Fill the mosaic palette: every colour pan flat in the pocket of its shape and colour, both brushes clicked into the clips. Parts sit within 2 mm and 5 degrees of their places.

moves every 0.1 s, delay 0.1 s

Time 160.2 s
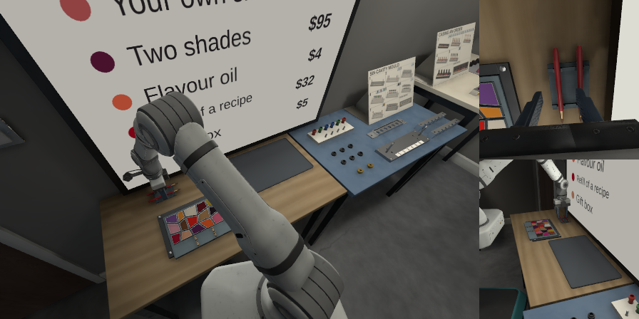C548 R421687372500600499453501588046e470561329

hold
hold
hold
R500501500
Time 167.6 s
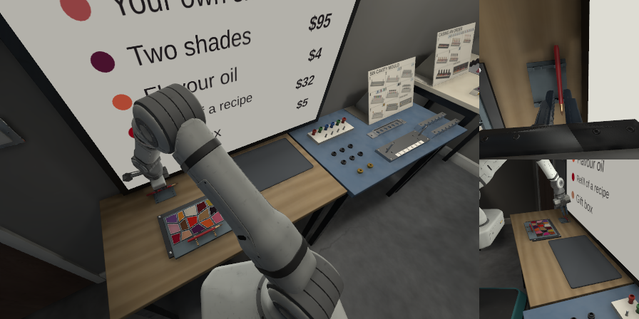C548 R418684378489597522454475585014e471556326

R499505501
hold
hold
hold
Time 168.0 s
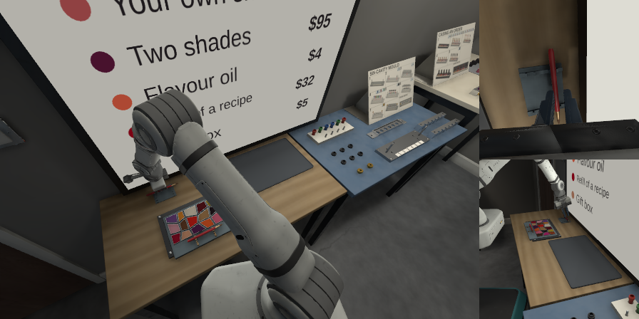C548 R416687380487596524455473585014e470559327

R501506499
R501512499
R501514499
R500511499
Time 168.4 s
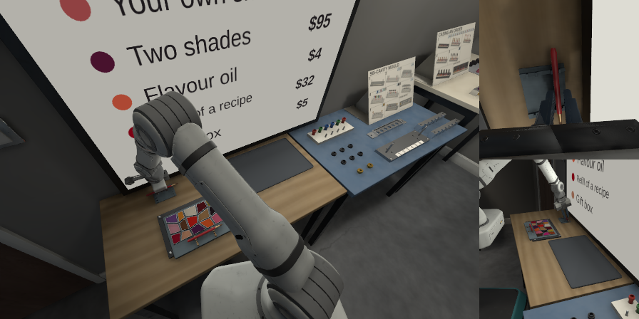C548 R417690379487596524454473585014e469561328

R500506499
hold
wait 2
R500500500500500500486
hold
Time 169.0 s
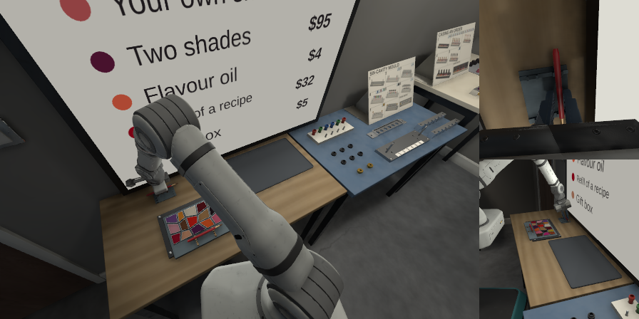C548 R417692379487596524455473585014e468562328

hold
hold
hold
hold
